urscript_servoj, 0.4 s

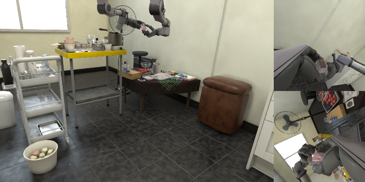R joints 9 -1 67 89 -79 52, 442 -1 985, -9 86 51, 43 50 -76, 43, tips 15 19 124, 23 76 125, 5 77 125, -12 42 56, -28 40 52. L joints 9 0 83 75 -79 -9, 447 27 1000, -42 -84 -35, -89 46 -4, 38, tips 15 -21 124, 23 -75 126, 5 -73 125, -12 -43 55, -28 -40 51. Torso joints 637. Base. Camera -1210 -704 1009, 85 39 -34, 43 -90 4
servoj([0.1596, -0.0114, 1.1631, 1.5594, -1.3729, 0.9031]) # right
rq_move(142) # right
set_thumb([0.015, 0.019, 0.124]) # right
set_index([0.023, 0.076, 0.125]) # right
set_middle([0.005, 0.077, 0.125]) # right
set_ring([-0.012, 0.042, 0.056]) # right
set_little([-0.028, 0.040, 0.052]) # right
servoj([0.1620, 0.0080, 1.4572, 1.3112, -1.3796, -0.1515]) # left
rq_move(153) # left
set_thumb([0.015, -0.021, 0.124]) # left
set_index([0.023, -0.075, 0.126]) # left
set_middle([0.005, -0.073, 0.125]) # left
set_ring([-0.012, -0.043, 0.055]) # left
set_little([-0.028, -0.040, 0.051]) # left
set_torso([0.637])
set_base([0.000, 0.000, 0.0000])

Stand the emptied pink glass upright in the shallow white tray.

rq_move(97) # right
set_thumb([0.015, 0.010, 0.124]) # right
set_index([0.024, 0.083, 0.125]) # right
set_middle([0.005, 0.085, 0.125]) # right
set_ring([-0.012, 0.041, 0.065]) # right
set_little([-0.028, 0.038, 0.058]) # right
rq_move(192) # left
set_thumb([0.016, -0.035, 0.121]) # left
set_index([0.022, -0.067, 0.124]) # left
set_middle([0.005, -0.067, 0.123]) # left
set_base([0.000, 0.000, -0.0001])
